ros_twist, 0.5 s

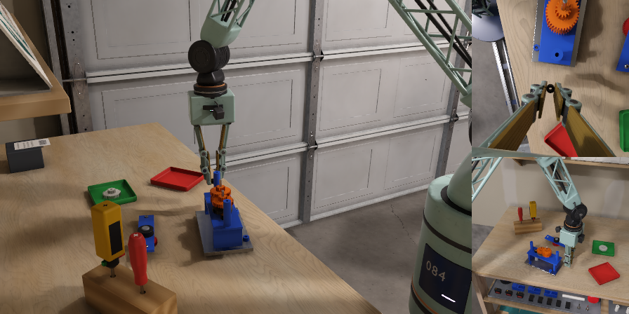R 455 -540 955, 0 2 -100, 96 -29 -1, 17. Camera 932 542 1482, -42 -83 -37, -89 45 0

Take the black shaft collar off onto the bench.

twist: {linear: {x: 0.001, y: -0.001, z: -0.127}, angular: {x: -0.01, y: 0.00, z: 0.00}}
gripper: {position: 0.034}
